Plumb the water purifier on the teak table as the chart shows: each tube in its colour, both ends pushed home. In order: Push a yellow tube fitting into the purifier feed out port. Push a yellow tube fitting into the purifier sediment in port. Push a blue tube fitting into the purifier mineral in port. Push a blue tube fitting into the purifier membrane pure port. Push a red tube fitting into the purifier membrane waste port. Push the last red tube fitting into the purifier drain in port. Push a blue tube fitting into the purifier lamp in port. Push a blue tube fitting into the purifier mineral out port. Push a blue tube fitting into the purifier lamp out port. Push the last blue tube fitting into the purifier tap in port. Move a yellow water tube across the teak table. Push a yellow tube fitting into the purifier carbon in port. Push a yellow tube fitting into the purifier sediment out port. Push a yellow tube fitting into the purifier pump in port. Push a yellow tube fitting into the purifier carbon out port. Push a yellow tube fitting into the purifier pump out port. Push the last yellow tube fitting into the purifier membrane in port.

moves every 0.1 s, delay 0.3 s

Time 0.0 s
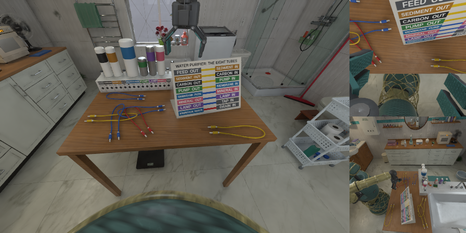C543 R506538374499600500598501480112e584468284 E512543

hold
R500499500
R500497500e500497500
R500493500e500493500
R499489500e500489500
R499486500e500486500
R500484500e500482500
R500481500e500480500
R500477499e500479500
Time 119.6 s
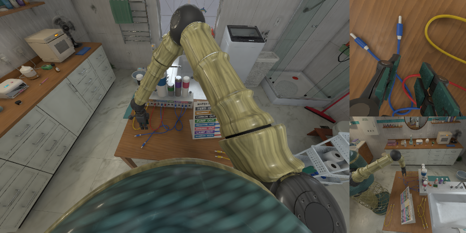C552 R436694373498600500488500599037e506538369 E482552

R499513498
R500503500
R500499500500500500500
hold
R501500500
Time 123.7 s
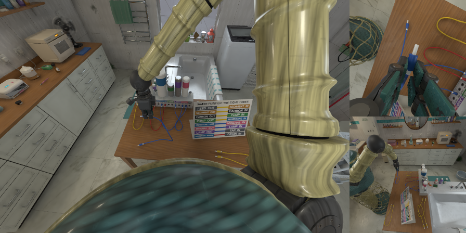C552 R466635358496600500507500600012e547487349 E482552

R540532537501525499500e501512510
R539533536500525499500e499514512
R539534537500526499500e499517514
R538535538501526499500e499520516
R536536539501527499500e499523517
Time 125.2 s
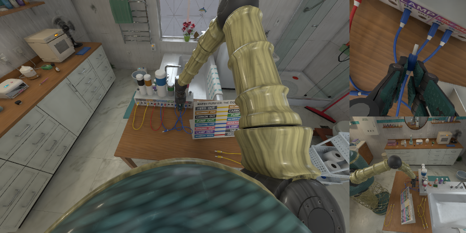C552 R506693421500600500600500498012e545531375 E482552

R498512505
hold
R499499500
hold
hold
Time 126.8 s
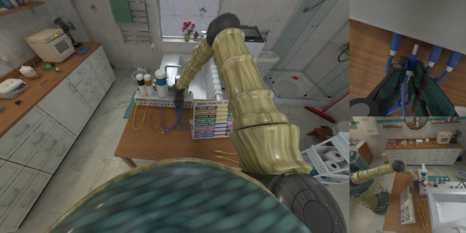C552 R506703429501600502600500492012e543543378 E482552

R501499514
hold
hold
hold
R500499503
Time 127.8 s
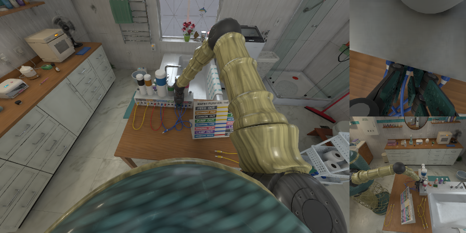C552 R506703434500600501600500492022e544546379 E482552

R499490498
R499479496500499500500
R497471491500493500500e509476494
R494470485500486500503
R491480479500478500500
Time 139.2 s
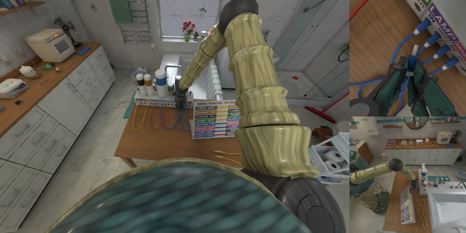C552 R512694421497600508594500535012e550530374 E482552

R527522507500520499500e498517506
R516525509500511499500
R506520509
R501510505
R499502501501500500500
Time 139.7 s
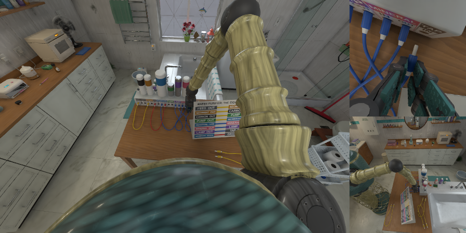C552 R529702424501600508600500493012e552534376 E482552

hold
R500500499
hold
hold
hold
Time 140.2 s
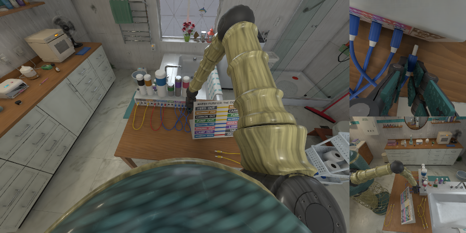C552 R529705425501600509600500492012e551537377 E482552

hold
hold
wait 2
R500499504
R500498508
R501499510500501500500
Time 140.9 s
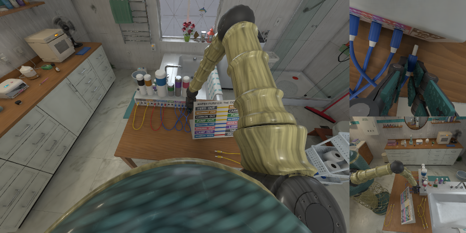C552 R529705425501600509600500492012e551537377 E482552

R502500512
R501500515
R502499517
R501499514
R501499511
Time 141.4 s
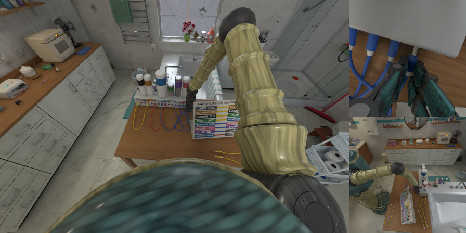C552 R530705430501600508600500492012e554540378 E482552

hold
R501499506
hold
hold
R500499503
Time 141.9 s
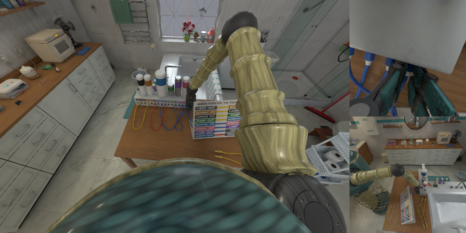C552 R530705433501600507600500492012e556541378 E482552

R500499500502500500510
R500499499
hold
hold
R499498500
R499489499
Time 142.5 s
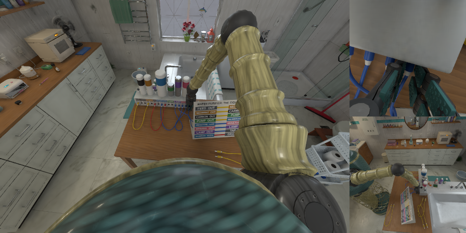C552 R530705432501600509600500492023e554540377 E482552

R500478497500499500500
R504471495499493500500e518478492
R510471493499485500500e531479490
R517480492499476500500e541488491
R519490493498470499500e547499493
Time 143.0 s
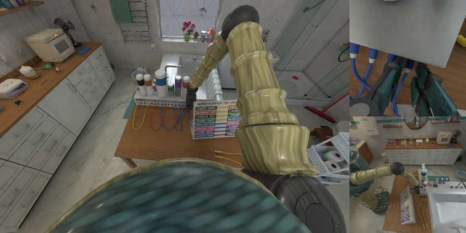C552 R530698431500600509600500494023e557534375 E482552

R522497494497467499500e550509494
R523500494498465499503e550511492
R526501493498464499500e549514491
R527500495498464499503e546515490
R528500498499464499500e544516489
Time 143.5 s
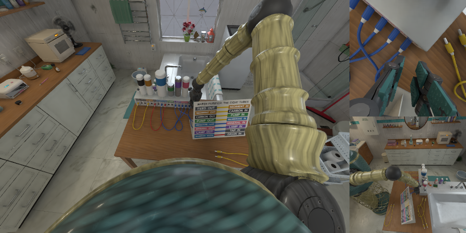C552 R540691428498600505590500544022e582533371 E482552

R530501501499465499500
R534501506499465499500
R538501512499464499504
R543502519499464498500e534525488
R548505524500465498500e530528490
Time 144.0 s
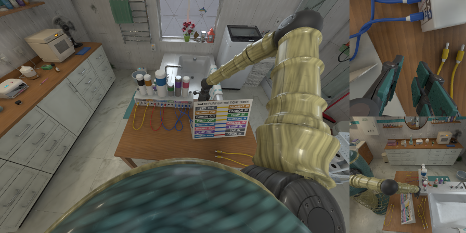C552 R556691427497600502542500591026e605541365 E482552

R546511525500469498500e521529494
R539518522500474499500
R523522513500484499500
R508520505501493499503
R499511501
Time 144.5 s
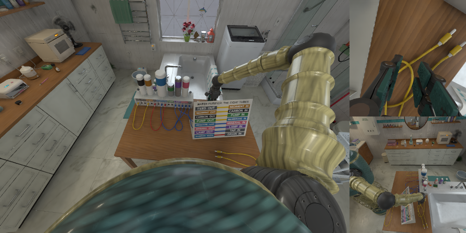C552 R579695439499600499480500598030e619556361 E482552

R498503499
hold
hold
R499500501
hold
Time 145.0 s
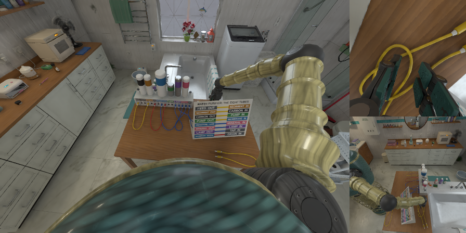C552 R584702442500600500470500595033e618560362 E482552

hold
hold
hold
R499499499
R500499499
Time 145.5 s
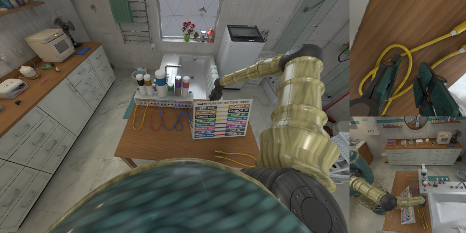C552 R583702442500600500470500595033e618561363 E482552

hold
hold
hold
hold
R499499499
hold
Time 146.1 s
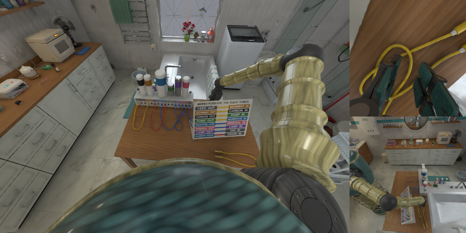C552 R583702442500600500470500595033e618560362 E482552

hold
R499499500
R502504503500502500482
R507513508500504500500
R509519508500504500500
R505521504
R500516501
R498509499
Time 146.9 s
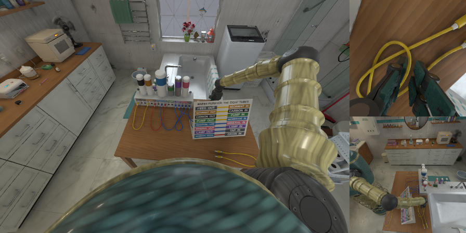C552 R586707444500600500474500597015e616565364 E482552

hold
hold
R500500500
R500500500500500500485
hold
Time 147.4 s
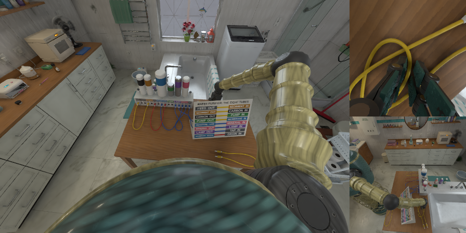C552 R586712444500600500474500597015e614568365 E482552

hold
hold
hold
hold
R499489500
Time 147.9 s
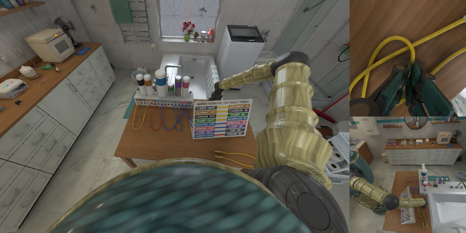C552 R586712444500600500474500597005e614568365 E482552

R499476500e509485493
R499464499e513480490
R500457499
R500453499
R499452500
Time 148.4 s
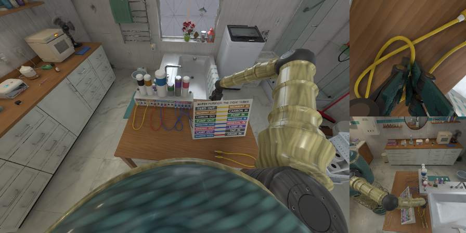C552 R586703445500600501474499597005e618563363 E482552

R499452500e512476487
R499452500
R500451499
R499452499
R499452500e509480486
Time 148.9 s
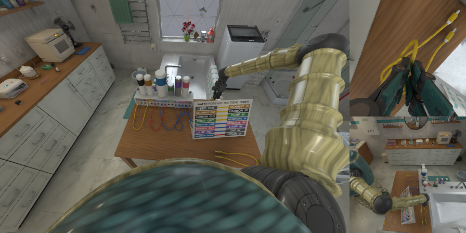C552 R586678445500600501474499597005e625548355 E482552

R499452500e509482486
R499452500e508482486
R499451500e506481487
R499452499e505482488
R499452499e504483488
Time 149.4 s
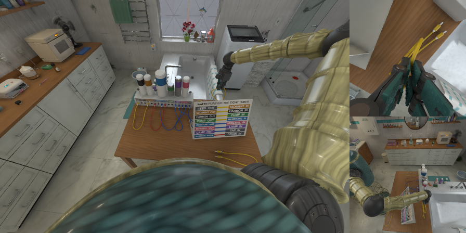C552 R586651444500600501474499597005e630537347 E482552

R499454500e503484489
R499457500e502486491
R499465500
R499474500
R499486500500501500500
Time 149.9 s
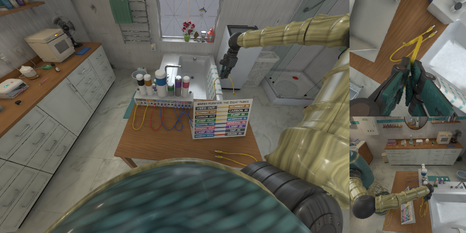C552 R586626444500600500474500596005e633528341 E482552

hold
hold
hold
hold
hold
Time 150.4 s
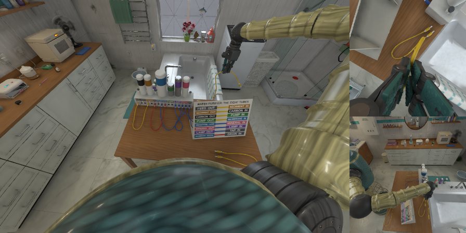C552 R586620444500600500475500597005e633525340 E482552

hold
R498499499
hold
hold
hold
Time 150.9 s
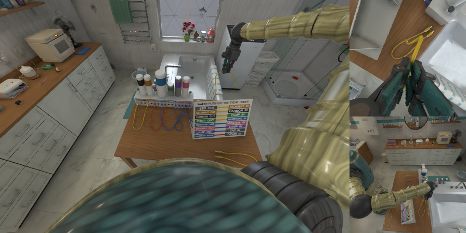C552 R586620444500600500475500597005e633525340 E482552

hold
hold
hold
hold
hold
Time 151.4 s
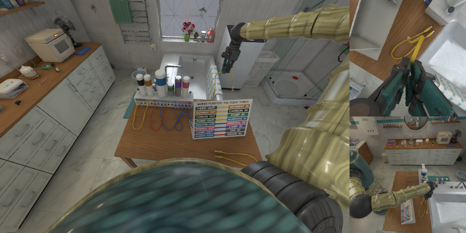C552 R586620444500600500475500597005e633525340 E482552

hold
R493491496
R485481492
R475470487
R468464484e495483494
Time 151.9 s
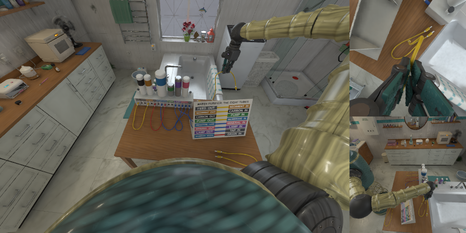C552 R585619444500600500475500597005e633525339 E482552

R465461483
R462462483
R459466483
R456472484e483481501
R451479486500501500500e479483505
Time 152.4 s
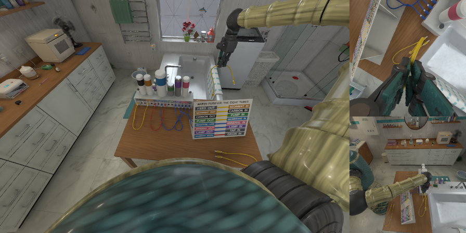C552 R569600436500600501475499597005e630514336 E482552

R448486488500502500500e475483508
R446491489e471483511
R445494489500502501500e470485512
R447497485500502501500e472486510
R450499479500502501500e475487506
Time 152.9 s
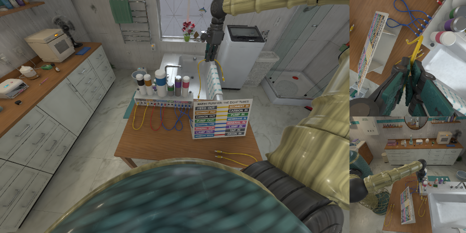C552 R543590428501600500476500597005e617504338 E482552

R457500469500502501500e482486500
R464500461500502501500e489486494
R471501453e496486490
R479503449500501500500e501488487
R484504448
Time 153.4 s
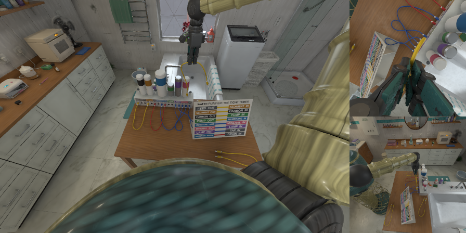C552 R518590414500600501480500598005e605496339 E482552

R485505447499501500500
R486505447499502501500
R485506447499502501500e501490488
R486512449e498492493
R488519452499501500500e493492496
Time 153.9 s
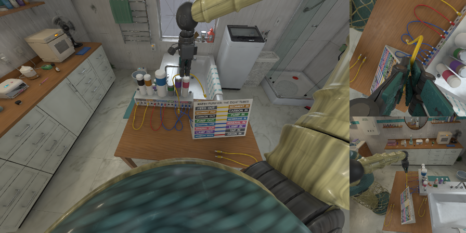C552 R509592386500600501483499598005e605487331 E482552

R490527455e489493500
R491534459e486495504
R494539463e482498509
R495542466e477499512
R495543468e471499515
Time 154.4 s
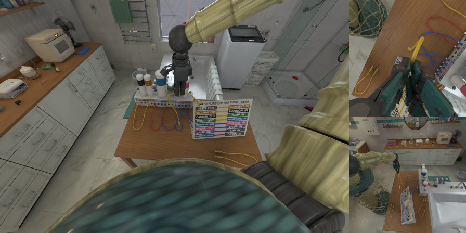C552 R503605360500600501484499599005e600483330 E482552

R494544469e464499517
R490545474e454501521
R484546482e444506525
R476545495e440513529
R471543507e441519530
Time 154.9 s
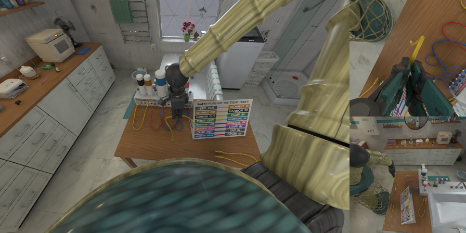C552 R499628343501600500485500599005e580482339 E482552

R468541512e445524528
R467540514e449526525
R467539514e451529523
R467539515e454530520
R466539515e456532518
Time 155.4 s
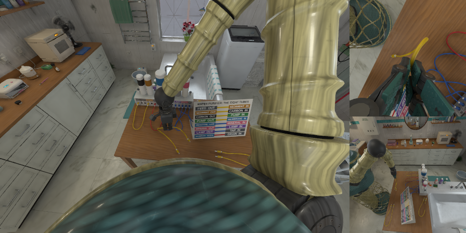C552 R484652345501600499485501599005e548494354 E482552

R466539515e460534516
R467539515501500501500e462536515
R468539515e466537513
R471539516e469537511
R473540516e472538510
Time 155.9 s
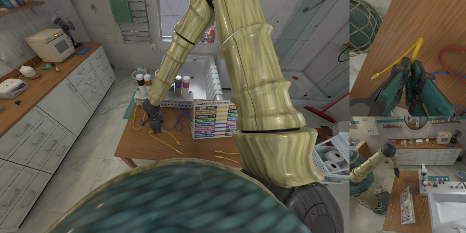C552 R466674352501600499485501599005e525513364 E482552

R478539516e476537509
R481540515e478538508
R484539515e482537507
R485537514e485536506
R488531511e488529504
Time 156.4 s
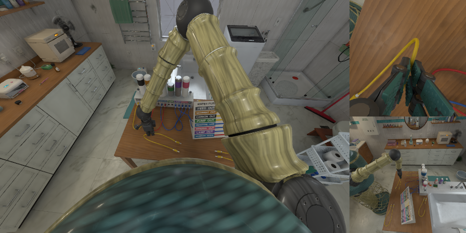C552 R453696360501600499485501599005e511535370 E482552

R492523507501500501525e491521502
R496511504
R499502501
hold
R500498500
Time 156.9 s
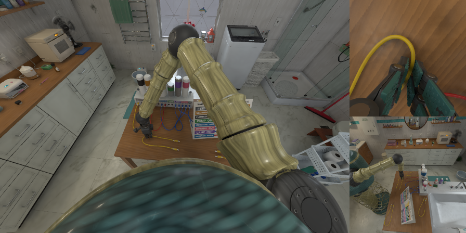C552 R447711364500600500485500599029e506549372 E482552

R502490500
R504479500500500500506
R506468500
R507464499500500499503e518472498
R506468499
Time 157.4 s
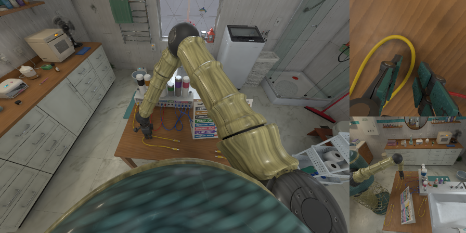C552 R448707364499600500485500599035e507544371 E482552

R505478499
R502488500
hold
hold
hold
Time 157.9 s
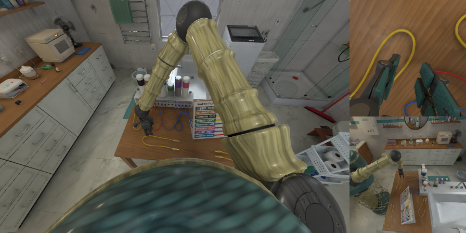C552 R451692364500600500485500599038e514533370 E482552

hold
hold
R501501500
R502501500
hold
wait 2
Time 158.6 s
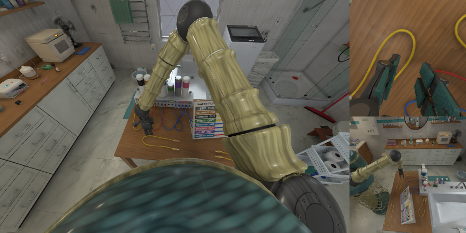C552 R451693364500600500485500599038e514533370 E482552

hold
R500500499499501501500
R500500497499502501500
R500500495498504501500
R499499492496506501500e503500501
R499499491495507502500e504500501
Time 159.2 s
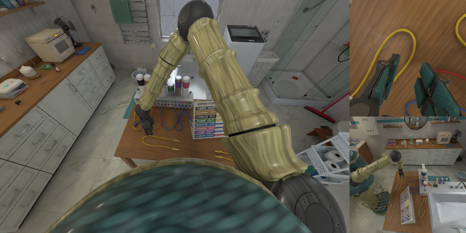C552 R451693363499600499486501599038e515533370 E482552

R499499490495509503500e504500501
R498499488494511503500e506500502
R498499487493513503500e507501502
R497498487492514504500e508501502
R496497487491516504500e510501503
